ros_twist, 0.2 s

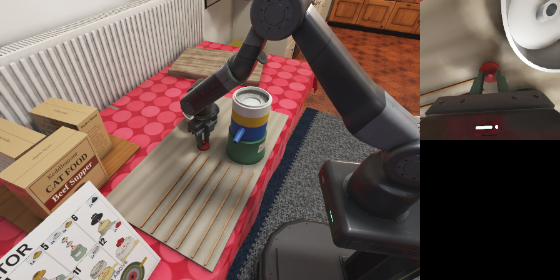R 589 -224 40, 0 0 -100, -56 -83 0, 28. Base. Camera 458 432 687, 11 -71 -69, -99 -15 0

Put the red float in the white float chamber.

twist: {linear: {x: 0.000, y: 0.000, z: 0.000}, angular: {x: 0.00, y: 0.00, z: 0.00}}
gripper: {position: 0.008}
cmd_vel: {linear: {x: 0.000, y: 0.000}, angular: {z: 0.00}}
